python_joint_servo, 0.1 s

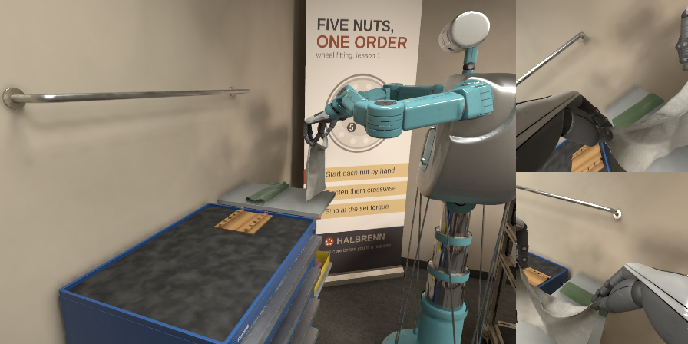R joints 95 37 -98 109 44 -50 99, 531 -39 1227, 14 47 -87, 99 1 17, 0, tips 14 44 125, 22 50 125, 7 52 127. L joints 79 47 -73 114 45 -74 70, 530 162 1228, 17 -14 -98, -98 -1 -17, 0, tips 16 -40 125, 23 -52 126, 4 -44 123. Torso joints 491. Base. Camera 181 1424 1439, 40 -88 -24, -91 -42 -1
right.servo_j([1.652, 0.644, -1.702, 1.901, 0.771, -0.873, 1.721])
right.gripper.move(0.000)
right.move_thumb(0.014, 0.044, 0.125)
right.move_index(0.022, 0.050, 0.125)
right.move_middle(0.007, 0.052, 0.127)
left.servo_j([1.380, 0.813, -1.280, 1.985, 0.782, -1.295, 1.222])
left.gripper.move(0.000)
left.move_thumb(0.016, -0.040, 0.125)
left.move_index(0.023, -0.052, 0.126)
left.move_middle(0.004, -0.044, 0.123)
torso.move(0.491)
base.move(0.000, 0.000, 0.000)

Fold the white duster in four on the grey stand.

right.move_thumb(0.018, 0.073, 0.111)
right.move_index(0.018, 0.030, 0.116)
right.move_middle(0.005, 0.041, 0.121)
left.move_thumb(0.018, -0.070, 0.112)
left.move_index(0.018, -0.030, 0.116)
left.move_middle(0.005, -0.040, 0.121)
